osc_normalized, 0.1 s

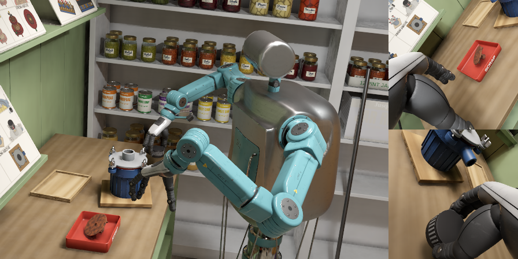R 327 -390 947, 0 0 -100, 91 42 0, 47, tips 15 12 124, 24 74 126, 6 73 125. L 513 271 1092, 0 -1 -100, -71 71 0, 95, tips 15 9 124, 21 -98 126, 4 -103 126. Base. Camera 861 1459 1760, -33 -88 -35, -94 31 9

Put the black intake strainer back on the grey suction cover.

[0.043, 0.054, 0.123, 0.000, 0.000, 0.000, 0.34, 0.000, 0.000, 0.000, 0.000, 0.000, 0.000, 0.000, 0.000, 0.000, 0.000, 0.000, 0.000, 0.000, 0.000, 0.000, -0.98, 0.000, 0.000, 0.000, 0.000, 0.000, 0.000, 0.000, 0.000, 0.000, 0.000, 0.000, 0.000]
